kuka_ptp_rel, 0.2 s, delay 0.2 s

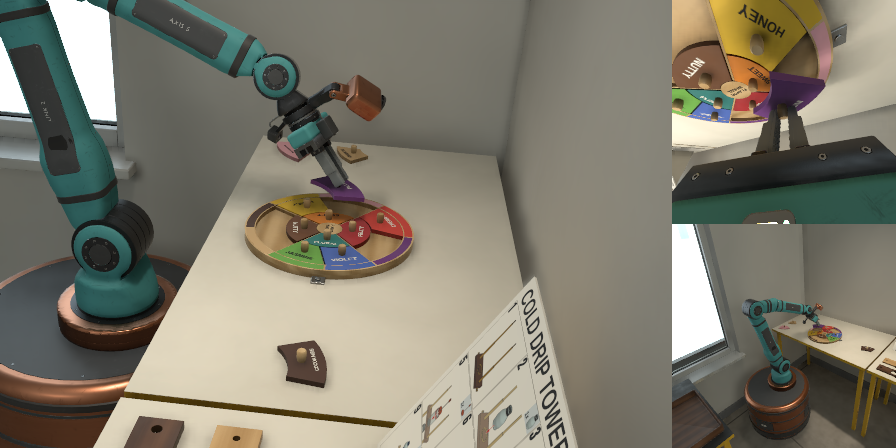R joints -20 -21 136 -16 30 23, 519 135 88, 60 7 -80, -14 99 -2, 13. Base. Camera 1132 -1115 687, -39 80 -45, 88 46 6

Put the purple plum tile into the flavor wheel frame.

PTP_REL {A1 -0.04, A2 2.25, A3 -1.77, A4 -4.99, A5 3.44, A6 10.92}
GRIP(0.4)
